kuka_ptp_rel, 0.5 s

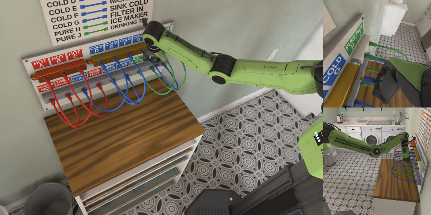R joints 49 31 55 -109 143, 575 -514 1142, 46 -13 -88, -86 -32 -40, 0, tips 17 37 106, 19 53 108, 7 45 62, -10 43 56. Torso joints 920. Base. Camera 626 296 1904, -11 -59 -80, -99 1 13

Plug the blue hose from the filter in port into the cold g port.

PTP_REL {A1 1.06, A2 0.21, A3 -1.86, A4 0.96, A5 -0.42}
